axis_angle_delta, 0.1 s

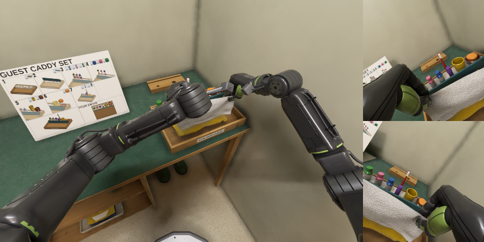R 609 -189 184, 24 24 -94, 89 34 31, 5, tips 13 30 124, 17 51 125, 3 51 127, -12 47 122, -28 49 110. L 541 -12 203, 32 -2 -95, -89 -35 -29, 2, tips 15 -31 124, 17 -47 124, 4 -47 126, -13 -47 122, -28 -49 110. Base. Head 0 48. Camera 102 -2 600, 67 0 -75, 0 -100 0

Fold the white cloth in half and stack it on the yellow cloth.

right position: -0.1 -0.1 -0.2; rotation: 0.05 0.20 -0.98 0.2; gripper: 0.0; thumb: 0.4 2.1 -0.6; index: 0.2 -1.4 -0.6; middle: 0.2 -0.9 -0.5; ring: 0.0 0.1 0.0; little: 0.0 0.0 0.0
left position: -0.1 -0.1 -0.1; rotation: 0.05 0.02 -1.00 0.3; gripper: 0.0; thumb: 0.2 -2.0 -0.7; index: 0.2 1.2 -0.5; middle: 0.1 0.6 -0.3; ring: 0.0 -0.1 0.0; little: 0.0 -0.1 0.0
base: 0.0 0.0 0.0
